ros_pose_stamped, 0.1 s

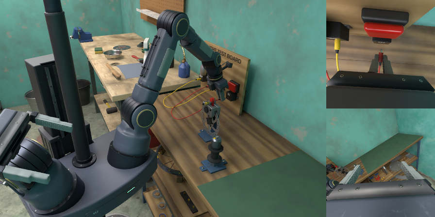R 285 -174 354, 66 69 -29, 64 -72 -26, 110. L 96 694 98, 13 34 -93, 94 -34 0, 11. Base. Camera 711 -287 664, -63 60 -49, 69 73 0
right_pose: {position: {x: 0.2851, y: -0.1736, z: 0.3544}, orientation: {x: -0.776, y: -0.208, z: -0.511, w: 0.307}}
right_gripper: {position: 0.1100}
left_pose: {position: {x: 0.0963, y: 0.6939, z: 0.0977}, orientation: {x: -0.805, y: -0.563, z: -0.153, w: 0.107}}
left_gripper: {position: 0.0112}
base: {forward: 0.0000, left: 0.0000, turn_left: 0.000}

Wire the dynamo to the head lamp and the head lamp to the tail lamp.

right_pose: {position: {x: 0.2850, y: -0.1738, z: 0.3544}, orientation: {x: -0.776, y: -0.208, z: -0.511, w: 0.308}}
left_pose: {position: {x: 0.0981, y: 0.7011, z: 0.0973}, orientation: {x: -0.804, y: -0.565, z: -0.151, w: 0.106}}
left_gripper: {position: 0.0002}
